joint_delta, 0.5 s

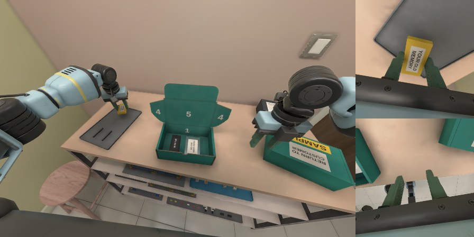R joints 122 55 -88 119 96 -95 66, 436 -246 147, 0 -1 -100, -3 -100 1, 44. L joints 109 38 -84 56 80 -82 36, 672 371 61, 15 4 -99, -30 95 -1, 41. Torso joints 419. Base. Head 6 44. Camera 189 8 480, 71 7 -70, 10 -99 0

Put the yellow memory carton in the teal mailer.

L542502520505503443497497 B500500500 E500499
